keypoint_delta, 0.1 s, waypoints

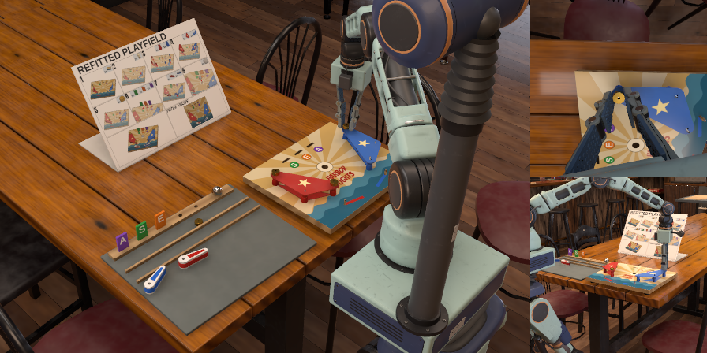R 229 1067 1633, 0 100 0, 89 0 -46, 20. Base. Camera 1154, 0 61 79, 100 0 0

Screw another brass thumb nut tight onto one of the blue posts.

R499500500517499508484499490 B500500500
